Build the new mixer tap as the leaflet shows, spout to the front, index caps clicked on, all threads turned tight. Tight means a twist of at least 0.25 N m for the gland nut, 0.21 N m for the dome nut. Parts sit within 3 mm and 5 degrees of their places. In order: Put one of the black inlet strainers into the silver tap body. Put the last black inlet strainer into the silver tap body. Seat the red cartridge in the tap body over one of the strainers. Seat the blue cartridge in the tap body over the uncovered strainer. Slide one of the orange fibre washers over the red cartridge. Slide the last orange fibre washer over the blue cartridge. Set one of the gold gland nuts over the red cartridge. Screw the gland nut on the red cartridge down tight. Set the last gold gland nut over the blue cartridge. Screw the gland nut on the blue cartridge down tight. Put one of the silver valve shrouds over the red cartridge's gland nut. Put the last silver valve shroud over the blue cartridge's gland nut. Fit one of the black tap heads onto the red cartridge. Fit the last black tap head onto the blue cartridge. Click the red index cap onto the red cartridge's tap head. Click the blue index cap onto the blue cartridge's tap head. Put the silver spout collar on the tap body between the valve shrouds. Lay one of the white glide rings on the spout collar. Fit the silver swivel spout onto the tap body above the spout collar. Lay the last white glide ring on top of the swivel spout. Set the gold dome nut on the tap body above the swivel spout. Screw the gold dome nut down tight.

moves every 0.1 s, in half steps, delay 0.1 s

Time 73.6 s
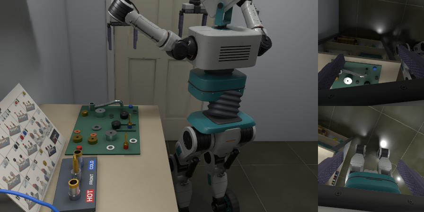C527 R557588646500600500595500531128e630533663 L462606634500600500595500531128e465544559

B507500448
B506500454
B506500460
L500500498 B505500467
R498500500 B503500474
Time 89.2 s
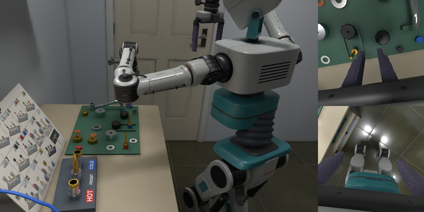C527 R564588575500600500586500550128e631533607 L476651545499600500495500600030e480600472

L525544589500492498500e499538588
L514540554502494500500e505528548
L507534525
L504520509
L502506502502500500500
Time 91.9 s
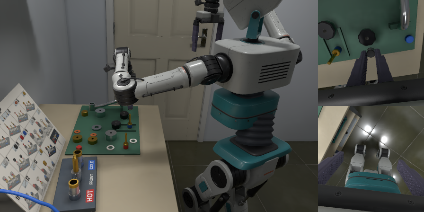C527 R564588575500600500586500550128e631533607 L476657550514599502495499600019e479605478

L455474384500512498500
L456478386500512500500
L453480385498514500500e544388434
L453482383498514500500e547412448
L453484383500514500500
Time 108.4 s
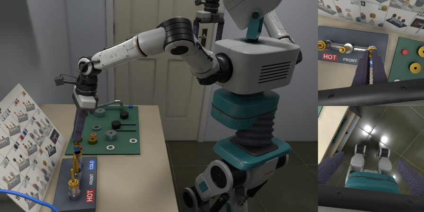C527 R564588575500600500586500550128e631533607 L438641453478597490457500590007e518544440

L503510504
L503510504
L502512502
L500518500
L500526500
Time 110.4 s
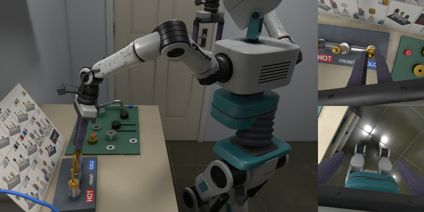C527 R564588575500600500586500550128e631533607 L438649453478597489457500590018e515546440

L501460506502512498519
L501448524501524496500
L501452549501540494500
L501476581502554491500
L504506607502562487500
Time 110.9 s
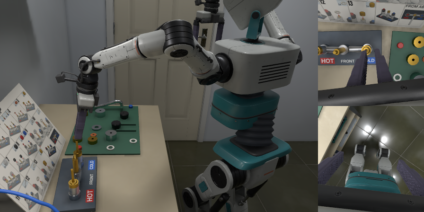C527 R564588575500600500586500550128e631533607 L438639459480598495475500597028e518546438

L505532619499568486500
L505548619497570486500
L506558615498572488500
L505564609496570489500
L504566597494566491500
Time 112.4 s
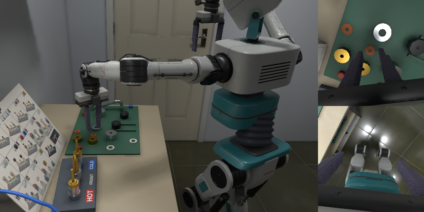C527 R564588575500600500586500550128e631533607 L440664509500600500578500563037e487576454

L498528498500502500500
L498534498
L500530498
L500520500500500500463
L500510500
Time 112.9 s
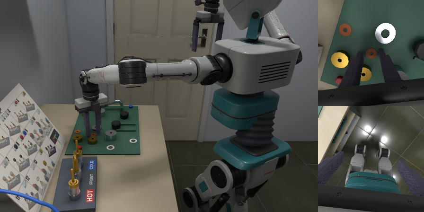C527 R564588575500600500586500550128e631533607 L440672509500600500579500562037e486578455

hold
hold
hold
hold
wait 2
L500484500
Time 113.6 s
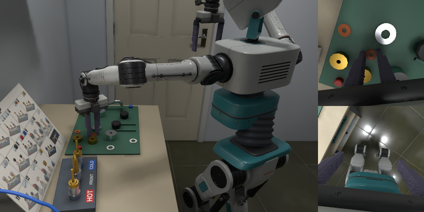C527 R564588575500600500586500550128e631533607 L440673509500600500579500562025e486579456

L500462498
L501436485500496500500
L502420469500494500500
L502418438500492500500
L505426411500490498500
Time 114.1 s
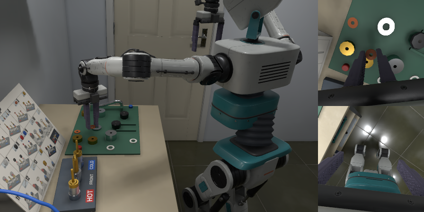C527 R564588575500600500586500550128e631533607 L440658504499600500577501564025e490572452

L507438397502490498500
L506448391500492498500
L504458385500490498500
L504464383500490500500
L506468381498490500500
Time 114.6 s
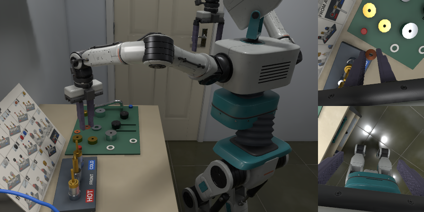C527 R564588575500600500586500550128e631533607 L442642474500600501570499571025e505556442

L505472379498490498500
L506478381498490498500
L505484379498490500500
L505488379498490500500
L505492379498490500500
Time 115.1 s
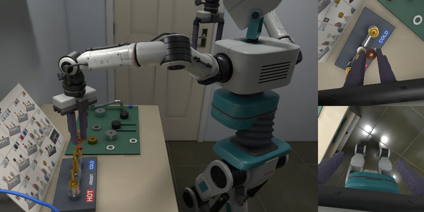C527 R564588575500600500586500550128e631533607 L444636440500600501563499578025e517554434

L505502389498492500500
L504512404498492500500
L502522435498494500500
L501524465
L500514488
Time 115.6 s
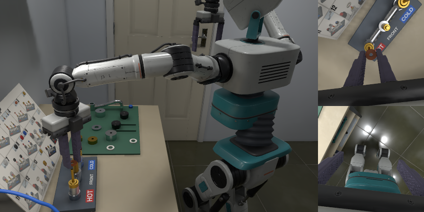C527 R564588575500600500586500550128e631533607 L445639415500600501557500582025e518561431

L500504498
hold
hold
L498504500
L496508501
L498510500
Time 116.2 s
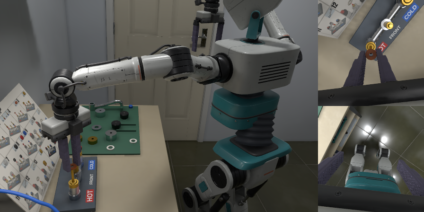C527 R564588575500600500586500550128e631533607 L445640414500600500557500582025e517561431

L500508500
L500510500e496498503
L500512500
L500508500
hold
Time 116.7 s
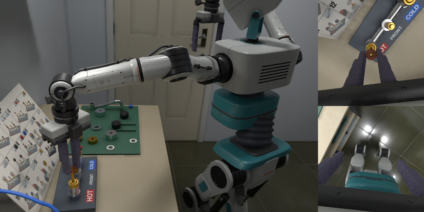C527 R564588575500600500586500550128e631533607 L445643414500600500557500582025e517562431

hold
L500500500
L500502500
L500512500
L500524500
L500534500
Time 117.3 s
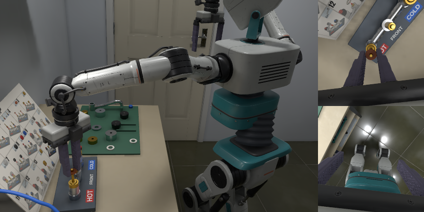C527 R564588575500600500586500550128e631533607 L445645414500600500557500582025e517562431

L500538500
L500534500
L498526500500500500511
L500514500
hold
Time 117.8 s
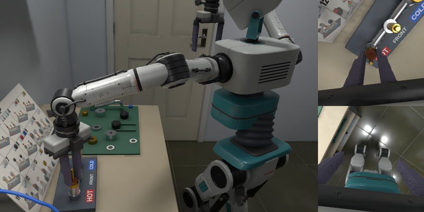C527 R564588575500600500586500550128e631533607 L445654414500600500557500582025e515566430

hold
hold
hold
L500480500
L499456504
L496436521
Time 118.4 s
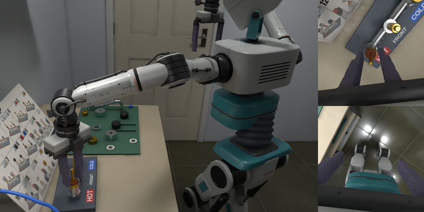C527 R564588575500600500586500550128e631533607 L445652414500600500557500582036e516565430

L490428545500498500500
L480442577500492500500e496462519
L474462607502484502500e486466523
L471488624503480504500e480476524
L469506626503476506500e474486525
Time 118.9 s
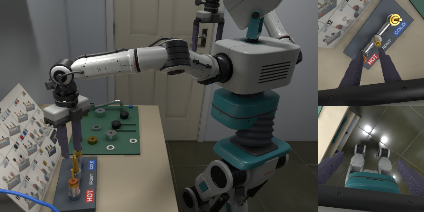C527 R564587575500600500586500550128e631533607 L441637431499600500552500585036e515556434

L469518626505474505500
L469524624505474505500
L468530622503474506500
L470536620503474506500
L470540620503476506500
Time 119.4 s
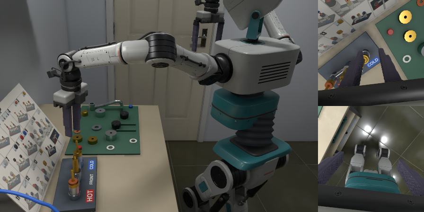C527 R564588575500600500586500550128e631533607 L432641466494600501530500595036e505555442

L470544618501476506500
L469548616502474508500
L471550614503476507500
L474550607
L477548592500496502500
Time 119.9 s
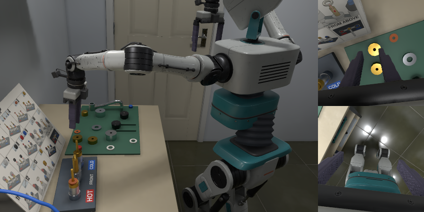C527 R564588575500600500586500550128e631533607 L424654498488599501507500600036e489569454

L484540564
L491530538
L496514519
hold
hold
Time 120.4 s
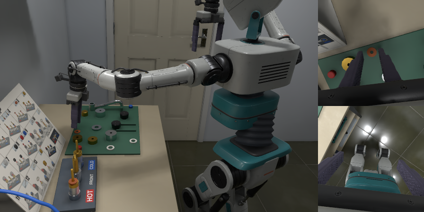C527 R564588575500600500586500550128e631533607 L420664514488599500505500600036e482591462

hold
L500510500
L500522500
L500532500
L500534500
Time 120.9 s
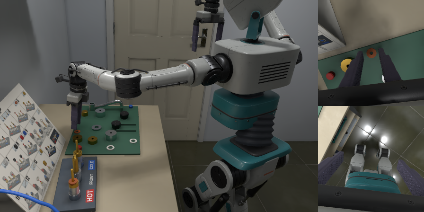C527 R564588575500600500586500550128e631533607 L420666514488599501506500600036e482591462

L500528500
L498520500500500500464
L500512498
L500504500
hold
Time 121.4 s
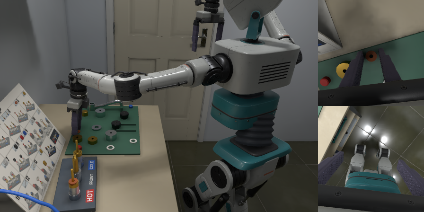C527 R564588575500600500586500550128e631533607 L420672514488599501506500600036e482594463

hold
hold
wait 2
L500482498500498500500
L502460491500496500500
L508436468500488500500
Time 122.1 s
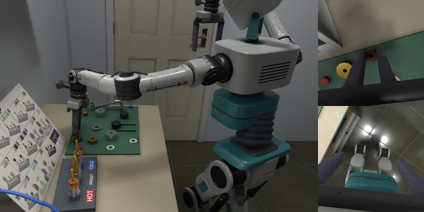C527 R564588575500600500586500550128e631533607 L420671514488599500505500600026e482593463

L517424440500482500500
L524424414502478500500
L529432397502476498500
L529440388500474498500
L531448386500474498500
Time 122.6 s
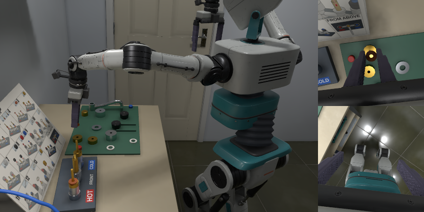C527 R564588575500600500586500550128e631533607 L425652495487599499488500599026e491563454

L532454382500474498500
L532458382500476498500
L531468388498478498500
L527478399498480498500
L520492425498484498500
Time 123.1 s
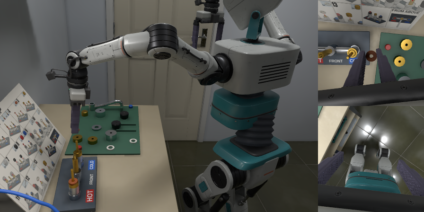C527 R564588575500600500586500550128e631533607 L434640464488599496465499594026e509549443

L512504455500490500500
L504506479
L501502494498498500500
hold
hold
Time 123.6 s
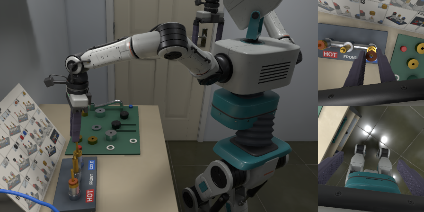C527 R564588575500600500586500550128e631533607 L437639452489599495457500590026e514548440

L500506502
L501510504
L501510504
L500506500
L500510500
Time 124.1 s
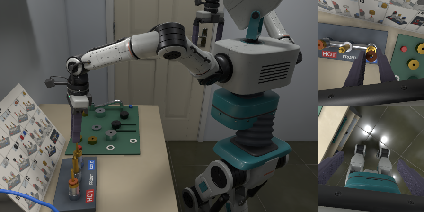C527 R564588575500600500586500550128e631533607 L437641452489599495457500590026e513548440

L500512500
L500508500
hold
hold
L500512500
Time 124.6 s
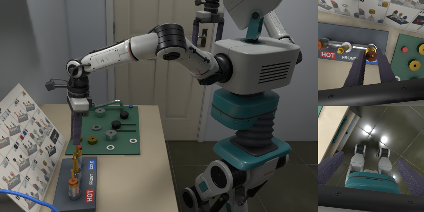C527 R564588575500600500586500550128e631533607 L437643452489599495457500590026e513549440

L500526500
L500536500
L500538500
L500534500
L500526502500500500510
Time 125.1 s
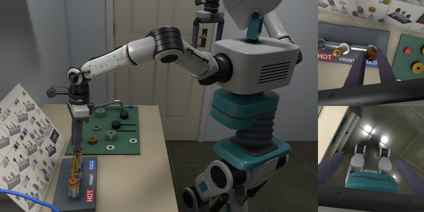C527 R564588575500600500586500550128e631533607 L437651452489599495457500590026e510552440

L500514500
hold
hold
hold
hold
L511490502500500500516
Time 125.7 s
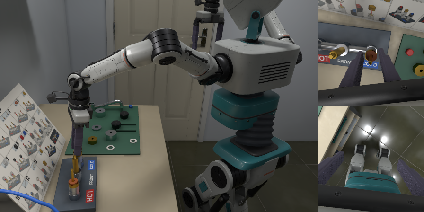C527 R564588575500600500586500550128e631533607 L437654452489599495457500590036e509552440

L522482508500506500500
L533478522502532498500
L539482541501560496500
L531492555501582496500
L520502563501594494500e494518491
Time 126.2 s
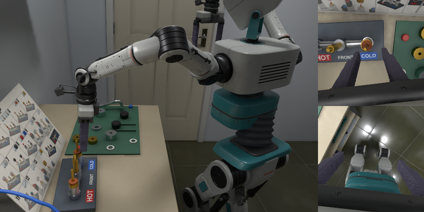C527 R564588575500600500586500550128e631533607 L445649459489599498488500599052e516551437

L509510568499600494500
L503514567499600494500
L498518565497600494500
L494520562495600497500
L492522563495600497500
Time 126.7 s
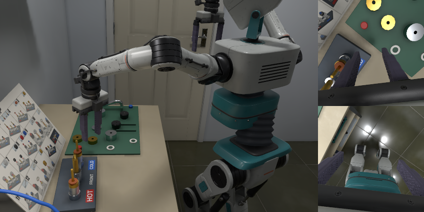C527 R564588575500600500586500550128e631533607 L446652476496600504567500574052e509557438

L491524561495600497500
L489528557496596499500
L488532553496586501500
L489532539498552500500
L491528526
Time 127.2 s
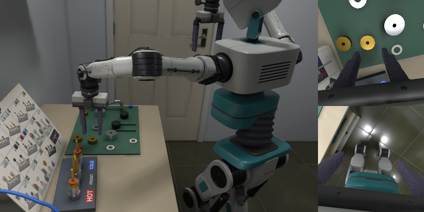C527 R564588575500600500586500550128e631533607 L443660492500600500600500492052e496568444

L494516513
hold
hold
L502500500500500500500
hold
hold
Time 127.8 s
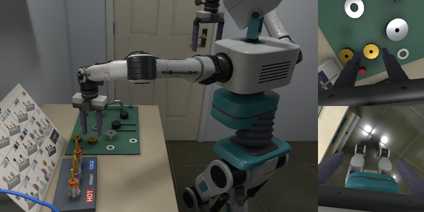C527 R564588575500600500586500550128e631533607 L442663496500600500599500484052e494571447

L500502498500468500500
L500504498500434500500
L500504500500424500500
L500506500498424500500
L500506500500424500500
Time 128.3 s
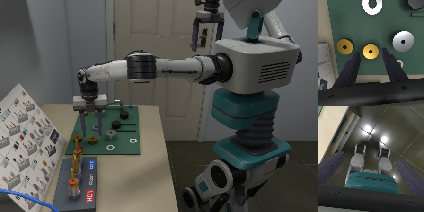C527 R564588575500600500586500550128e631533607 L442664495500600500595500530052e494571447

L498506500500424500500
L500504498500424500500
L500506500500424500500
L500506500500424500500
L500506500500426500500
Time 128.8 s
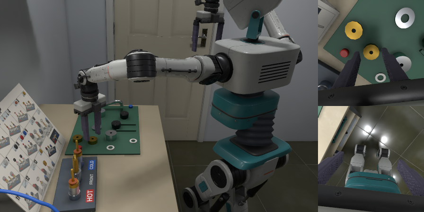C527 R564588575500600500586500550128e631533607 L442666495500600500551500586052e493570448

L500508500500442500500
L500514500500464500500
L500524500500482500500
L500528500500494500484
L500518500
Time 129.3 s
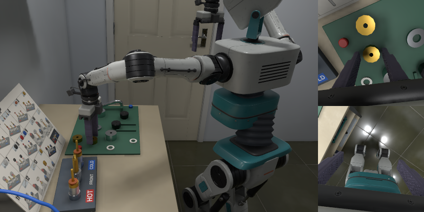C527 R564588575500600500586500550128e631533607 L442670495500600500514500599052e492571449

hold
hold
hold
hold
hold
L500500500500502500494
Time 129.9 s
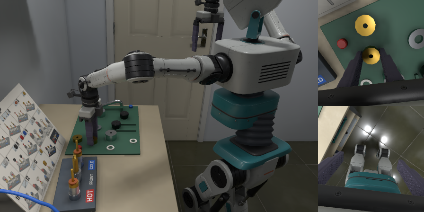C527 R564588575500600500586500550128e631533607 L442672495500600500514500599041e492572449

hold
L500500500500500500500
hold
L500498500
L500486502
L504472499
L519462490
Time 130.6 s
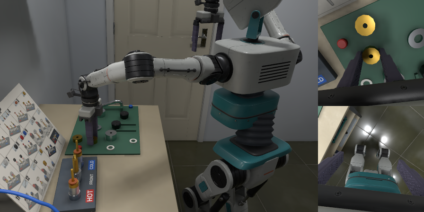C527 R564588575500600500586500550128e631533607 L442671495500600500514500599041e492571449

L530454476e533468471
L533444447500504500500
L531438417500506498500
L523442398500508498500
L513448388500510498500
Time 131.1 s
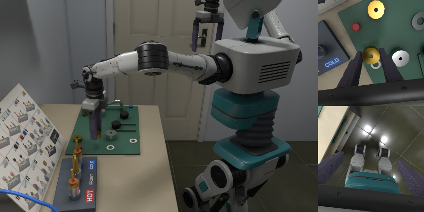C527 R564588575500600500586500550128e631533607 L449657484499600500517500599041e504560441

L506454383500510498500
L502460382500510500500
L497464380498510500500
L493466379498510500500
L489470378498510500500
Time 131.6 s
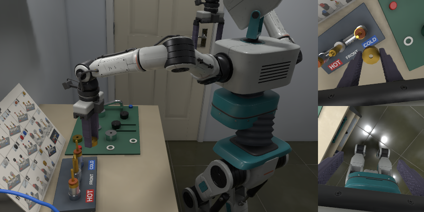C527 R564588575500600500586500550128e631533607 L451644451500600501526499597041e520555432

L487474380498510500500
L484480387498508500500
L481488402
L481498430498502500500
L482508459
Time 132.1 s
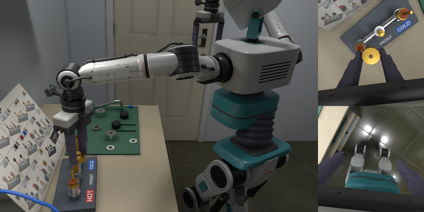C527 R564588575500600500586500550128e631533607 L448638420500600501533499594041e521560429

L488506482
hold
hold
L498500502
L498504500
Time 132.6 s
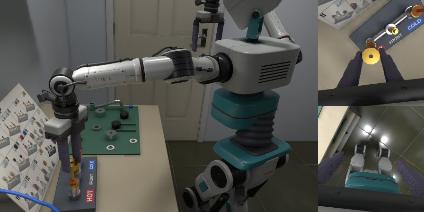C527 R564588575500600500586500550128e631533607 L445639414500600500534500594041e518562430

L498516500
L496528501
L498532502
L500528500
L500514500
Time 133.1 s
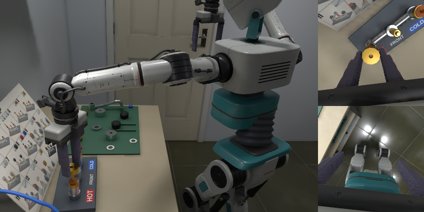C527 R564588575500600500586500550128e631533607 L445645414500600500534500594041e517565429

hold
L500500500
hold
L500500500500500500490
L500508500
L500518500
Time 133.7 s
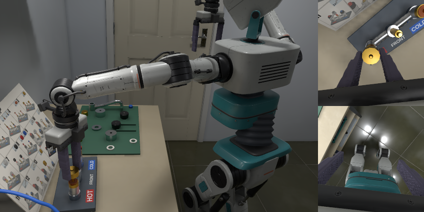C527 R564588575500600500586500550128e631533607 L445647414500600500534500594041e517566429

L500528500
L500534500
L500530500
L500522500500508500500
L500512500500544500500
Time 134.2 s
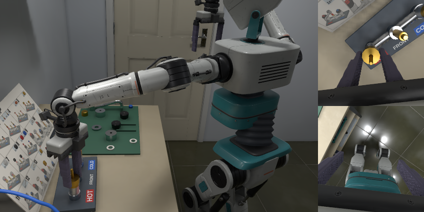C527 R564588575500600500586500550128e631533607 L445654414499600500534500594040e516568429

L500510500500584500500
L498504500500602500500
L498504500500604500500
L498504500500606500500
L498504500500606500500
